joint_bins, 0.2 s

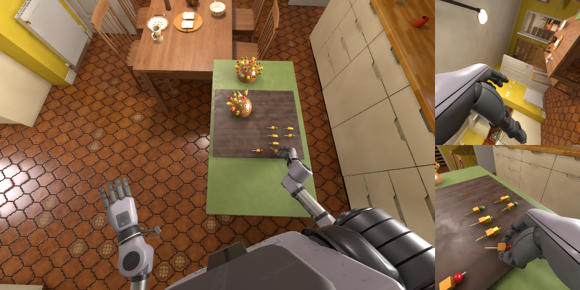R joints -38 25 104 -19 -37 120, 299 -430 24, 49 30 -82, 29 -94 -17, 5, tips 15 30 124, 21 58 125, 5 44 74, -11 40 66, -27 37 59. L joints -49 23 130 -83 -24 71, 331 315 261, 68 42 -61, -73 29 -62, 96, tips 15 12 123, 26 -105 124, 5 -106 125, -16 -106 122, -40 -102 103. Torso joints 636. Base. Camera 209 -18 840, 29 -11 -95, -35 -94 0

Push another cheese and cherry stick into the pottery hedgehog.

126 132 136 134 121 124 0 130 142 121 127 116 121 128 128 126 128 127 126 128 128 126 128 128 128 128 128 128 255 128 128 128 128 128 128 128 128 128 128 128 128 128 128 128 128 128 128 128
